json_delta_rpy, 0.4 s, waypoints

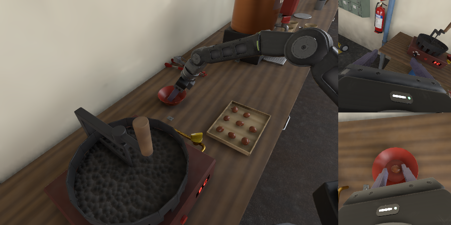R 498 -753 33, 43 -26 -86, -52 -85 0, 48. L 451 253 229, 82 -46 -35, -47 -88 7, 110. Camera 578 -26 616, -5 -72 -69, -99 13 -5

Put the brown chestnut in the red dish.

{"right": {"position": {"x": -25.2, "y": 16.4, "z": 72.1}, "rotation": {"roll": 0.2, "pitch": 0.3, "yaw": 0.0}, "grip": 0.72}, "left": {"position": {"x": -0.3, "y": 0.1, "z": 0.1}, "rotation": {"roll": -0.1, "pitch": -0.1, "yaw": 0.0}}}
